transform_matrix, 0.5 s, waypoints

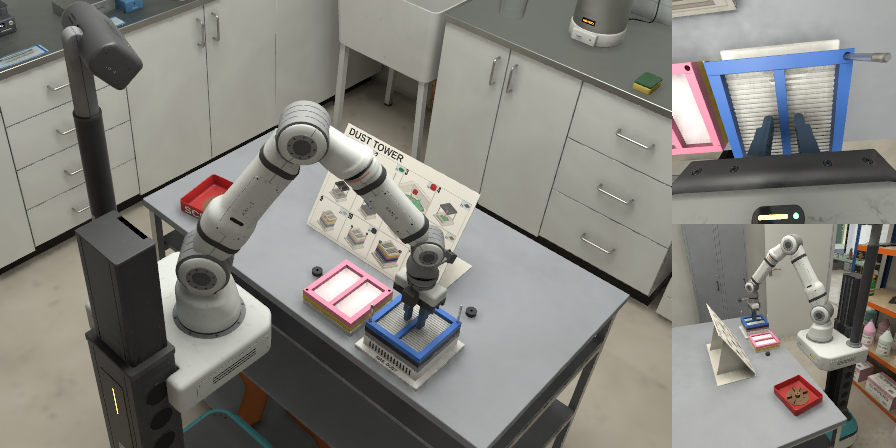R 364 -356 948, -1 0 -100, 1 -100 0, 26. Base. Camera -716 -1026 2283, 58 50 -65, 68 -73 6
matrix: 1.000 0.009 -0.007 0.364 0.009 -1.000 -0.001 -0.356 -0.007 0.001 -1.000 0.948; gripper: 0.026
base: 0.000 0.000 0.000

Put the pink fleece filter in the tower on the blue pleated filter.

matrix: 1.000 0.009 -0.006 0.363 0.009 -1.000 -0.001 -0.277 -0.006 0.001 -1.000 0.970
